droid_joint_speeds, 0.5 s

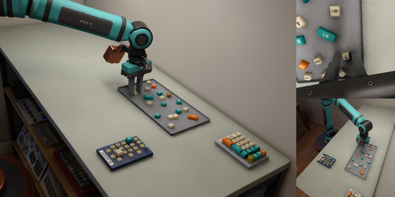R joints 15 6 101 0 73 -118, 685 -171 24, 0 0 -100, -98 -22 0, 26. Camera 138 -1164 658, 45 73 -51, 87 -48 8

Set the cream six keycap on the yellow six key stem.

[0.00, 0.00, 0.00, 0.00, 0.00, 0.00, 1.00]
